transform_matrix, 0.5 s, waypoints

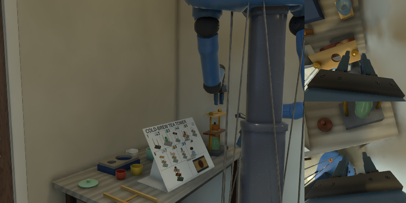R 348 -21 115, 36 26 -89, 80 -58 16, 44. L 609 74 315, 9 -2 -100, 55 -83 6, 34. Base. Camera -1254 347 531, 99 9 -11, 9 -100 0
right matrix: 0.477 0.800 0.364 0.348 0.771 -0.579 0.264 -0.021 0.422 0.155 -0.893 0.115; gripper: 0.044
left matrix: 0.828 0.553 0.088 0.609 0.557 -0.831 -0.017 0.074 0.063 0.063 -0.996 0.315; gripper: 0.034
base: 0.000 0.000 0.000

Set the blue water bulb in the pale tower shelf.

right matrix: 0.477 0.800 0.364 0.348 0.771 -0.580 0.263 -0.021 0.422 0.155 -0.893 0.115
left matrix: -0.039 0.976 0.216 0.618 0.998 0.048 -0.035 0.091 -0.045 0.214 -0.976 0.319; gripper: 0.054
